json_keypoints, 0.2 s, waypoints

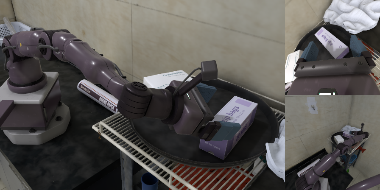R 552 -385 1134, 89 31 -33, 25 -95 -19, 93. Camera 409 -832 1447, -1 85 -52, 100 1 0
{"arm": {"points": [445.0, -421.9, 1173.5, 537.7, -331.5, 1144.6, 566.4, -438.8, 1122.9]}}

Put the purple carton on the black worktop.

{"arm": {"points": [455.2, -415.4, 1172.5, 549.8, -328.6, 1139.0, 574.0, -437.1, 1117.4]}}
